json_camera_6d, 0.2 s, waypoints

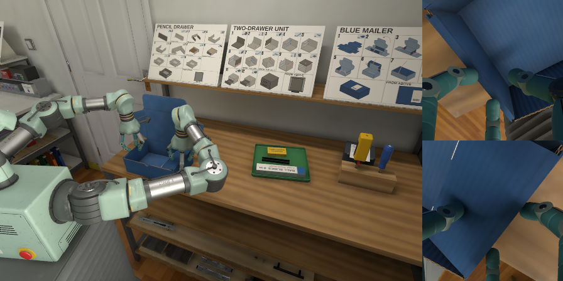R -134 94 1107, -11 80 59, 91 32 -26, 70, tips 0 -45 147, 37 21 147, -37 21 147. L -363 30 1179, 5 84 54, 90 19 -39, 39, tips 0 28 146, 24 -13 146, -24 -13 146. Base. Camera 738, -4 -84 -53
{"right": {"position": [-0.134, 0.094, 1.107], "rotation": [0.392, -0.513, 0.764, 0.913, 0.315, -0.257], "gripper": 0.070, "thumb": [0.000, -0.045, 0.147], "index": [0.037, 0.021, 0.147], "middle": [-0.037, 0.021, 0.147]}, "left": {"position": [-0.363, 0.030, 1.179], "rotation": [0.429, -0.501, 0.752, 0.902, 0.195, -0.385], "gripper": 0.039, "thumb": [0.000, 0.028, 0.146], "index": [0.024, -0.013, 0.146], "middle": [-0.024, -0.013, 0.146]}, "base": [0.000, 0.000, 0.000]}

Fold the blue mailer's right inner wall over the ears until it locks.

{"right": {"position": [-0.133, 0.100, 1.112], "rotation": [0.392, -0.508, 0.767, 0.918, 0.276, -0.286], "gripper": 0.063, "thumb": [0.000, -0.041, 0.147], "index": [0.032, 0.019, 0.147], "middle": [-0.033, 0.019, 0.147]}, "left": {"position": [-0.363, 0.039, 1.186], "rotation": [0.431, -0.496, 0.754, 0.901, 0.193, -0.388], "gripper": 0.051, "thumb": [0.000, 0.028, 0.146], "index": [0.032, -0.019, 0.149], "middle": [-0.030, -0.020, 0.149]}, "base": [0.000, 0.000, 0.000]}
